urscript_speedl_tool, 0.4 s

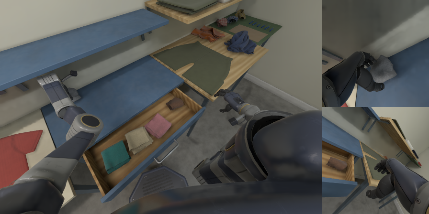R 326 538 391, -14 89 44, -27 -47 84, 72, tips 15 3 124, 21 90 125, 4 91 125, -12 91 121, -28 93 108. L -572 556 471, -10 99 7, 77 12 -62, 71, tips 15 -4 124, 21 -90 125, 4 -90 125, -12 -90 121, -27 -92 108. Base. Head -18 56. Camera 1431, 0 83 56, 100 0 0

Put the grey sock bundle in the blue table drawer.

speedl(in_tool([0.001, 0.001, 0.000, 0.00, 0.00, 0.00]), a=5) # right
rq_move(63) # right
set_thumb([0.000, 0.000, 0.000]) # right
set_index([0.000, 0.000, 0.000]) # right
set_middle([0.000, 0.000, 0.000]) # right
set_ring([0.000, 0.000, 0.000]) # right
set_little([0.000, 0.000, 0.000]) # right
speedl(in_tool([0.004, -0.003, 0.101, 0.00, 0.00, 0.00]), a=5) # left
rq_move(66) # left
set_thumb([0.000, 0.000, 0.000]) # left
set_index([0.000, 0.000, 0.000]) # left
set_middle([0.000, 0.000, 0.000]) # left
set_ring([0.000, 0.000, 0.000]) # left
set_little([0.000, 0.000, 0.000]) # left
set_base([0.000, 0.000, 0.000])
set_head([0.00, 0.00])
